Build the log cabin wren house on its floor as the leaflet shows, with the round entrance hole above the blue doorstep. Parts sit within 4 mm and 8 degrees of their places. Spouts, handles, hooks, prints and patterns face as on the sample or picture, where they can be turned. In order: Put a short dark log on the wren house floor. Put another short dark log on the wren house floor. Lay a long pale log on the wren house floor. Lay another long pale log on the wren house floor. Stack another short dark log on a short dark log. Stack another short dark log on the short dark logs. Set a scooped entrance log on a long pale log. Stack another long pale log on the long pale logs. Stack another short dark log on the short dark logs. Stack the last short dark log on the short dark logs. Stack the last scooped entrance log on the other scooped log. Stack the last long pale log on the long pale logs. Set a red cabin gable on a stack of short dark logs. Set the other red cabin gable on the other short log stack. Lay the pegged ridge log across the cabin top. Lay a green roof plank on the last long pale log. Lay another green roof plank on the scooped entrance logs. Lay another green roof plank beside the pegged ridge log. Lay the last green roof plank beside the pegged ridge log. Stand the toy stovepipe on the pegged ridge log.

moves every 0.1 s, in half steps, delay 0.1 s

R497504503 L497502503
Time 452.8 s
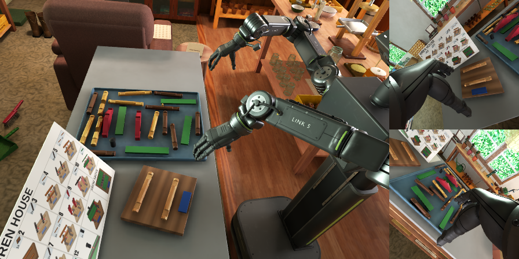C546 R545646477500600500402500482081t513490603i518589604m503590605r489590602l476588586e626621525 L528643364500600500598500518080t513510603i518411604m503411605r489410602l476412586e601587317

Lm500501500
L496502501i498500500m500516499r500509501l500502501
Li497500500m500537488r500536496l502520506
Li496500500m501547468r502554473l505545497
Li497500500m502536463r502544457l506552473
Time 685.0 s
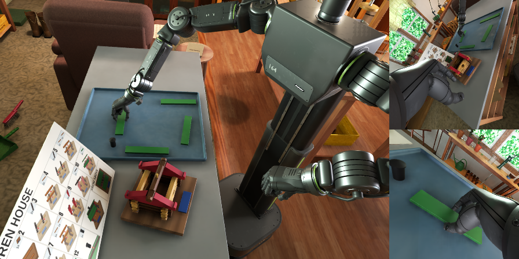C546 R439711456501598483400500492018t513517605i513560606m505536562r491533556l482533550e502612497 L562635327497600497584501447017t512482604i512440605m506464562r492466555l482467550e656584312

Rt501510498i501490497m500500497r500500497l500500498
R503500503l501500498
R501490501t501511498i501490498m500500497l501500498
R503478500m500500497r500500498l501500498
R506458491500502497500r500500498
R510442479500504494500m500500497r500500498l500500498
R518426456500506489500e484446502
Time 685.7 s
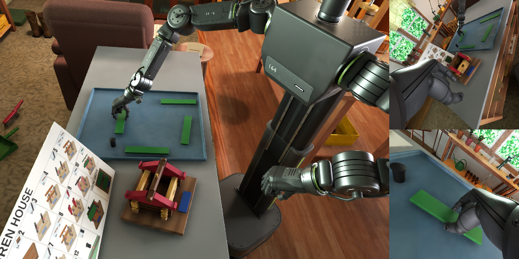C546 R440708456501598483400500492017t513518605i513559606m505536557r492533552l483533547e501610499 L562635327497600497584501447017t512482604i512440605m506464562r492466555l482467550e656584312

R526420433500508486500t500510498m500500497r500500498l500500498e483444492
R536420409500510483500e481456479
R543424394500510480500e480464466
R547434381500512477500m500501499r500501498l500501499e476474445
R549442374500512475500e474478429
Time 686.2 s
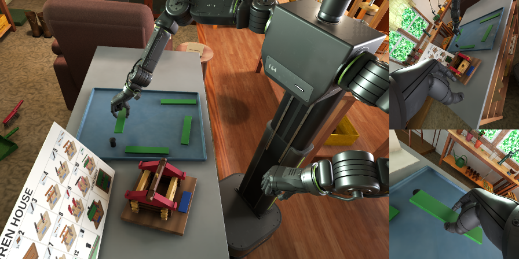C546 R444694443508598482400508498017t512518604i513559606m505536554r492533550l482533545e499600499 L562635327497600497584501447017t512482604i512440605m506464562r492466555l482467550e656584312

R550452370500512475500e474484415
R551458368500512475500e475490403
R551466365498514476500e479494395
R551472365498514476500t501510498m500501499r500501499l500501499e485500390
R553476364498514476500e491504381
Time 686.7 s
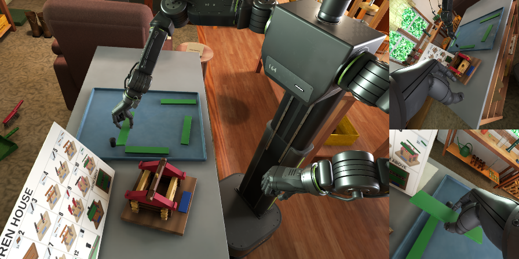C546 R455683415523595481403525507018t512518604i513559606m505537553r492534548l482534544e494597481 L562635327498600497584501447017t512482604i512440605m506464562r492466555l482467550e656585312

R553480364497514475500e498510380
R554484362496514476500e505516373
R553490364496512479500e513522373
R551496368496512479500e523526374
R549502377496510482500e530530375
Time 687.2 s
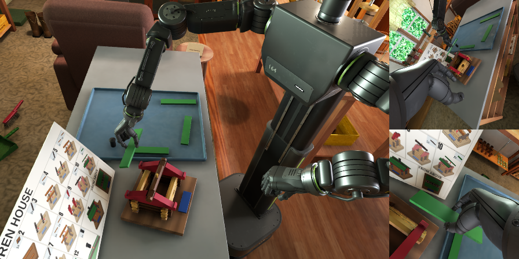C546 R464680391535591477409539514018t512518604i513559606m505538552r492535547l482535543e493598464 L562635327498600497584501447017t512482604i512440605m506464562r492466555l482467550e656585312

R545506395496510484500
R538510413497508489500
R528512438497506492500
R520512457
R513510479
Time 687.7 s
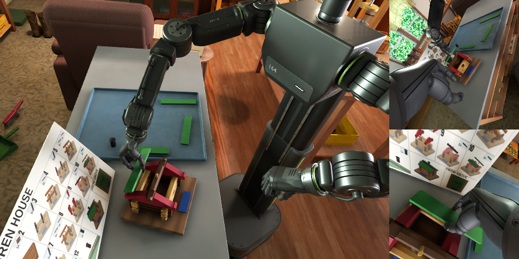C546 R472681370543586473415548519018t512518604i513559606m505538552r492535547l482535543e499603445 L562635327497600497584501447017t512482604i512440605m506464562r492466555l482467550e656584312

hold
R503502500
hold
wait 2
R501508504500502500500
R500514506
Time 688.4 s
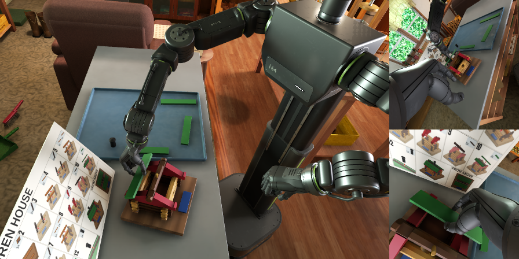C546 R473682367543586472415549519018t512518604i513559606m505538552r492535547l482535543e500604442 L562635327497600497584501447017t512482604i512440605m506464562r492466555l482467550e656584312

R500518506
R500518506
R501516504
R503512506
R501508504
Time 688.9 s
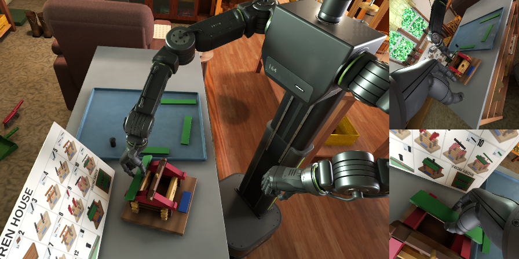C546 R473685367543586472415549520018t512518604i513559606m505538552r492535547l482535543e501606441 L562635327497600497584501447017t512482604i512440605m506464562r492466555l482467550e656584312

Rt501507499i501492498r500501500
Rt500502500i500497500
Rt500499500i500501500r500499500
Rt500499500r500499500
Rt500498500i500502500
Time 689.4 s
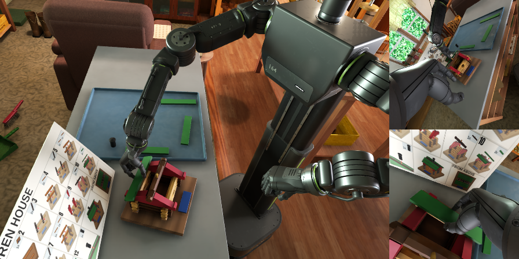C546 R473686367543586472415549520020t512517605i512560606m505538552r492535547l482535543e501607441 L562635327497600497584501447017t512482604i512440605m506464562r492466555l482467550e656584312

Rt500498500i500502500
Rt500497500i500504500
Rt500498500i500503500
Rt500499500i500503500m500499502r500500502l500500501
Ri500501500m500498506r500501504l501498502
